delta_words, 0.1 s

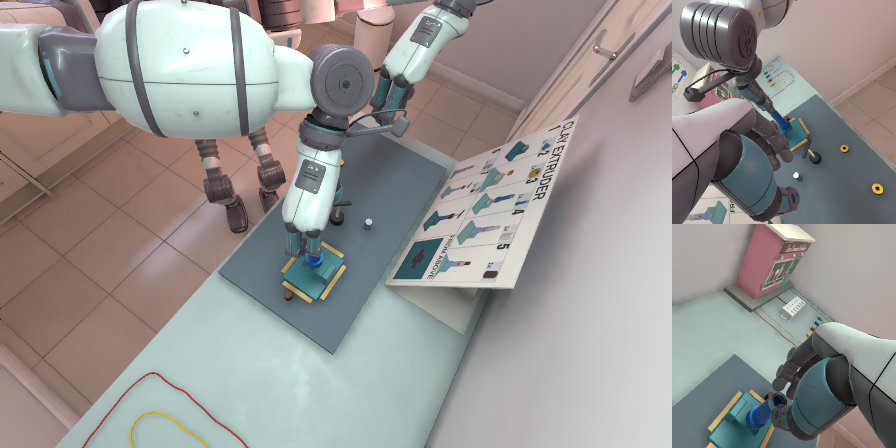R -6 499 243, 1 100 0, -39 0 -92, 18, tips 21 39 153, 34 77 155, 9 77 154. L 136 424 471, 1 100 -1, 59 0 81, 33, tips 21 -31 153, 34 -85 155, 9 -84 154. Camera 689, 5 88 47, 100 -6 0

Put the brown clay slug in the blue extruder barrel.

R left 10 up 23 near 11 ccw 8 open 12t500494500i499506500m500507500 L right 0 tipaway 0 open 1t500500500i500500500m500500500
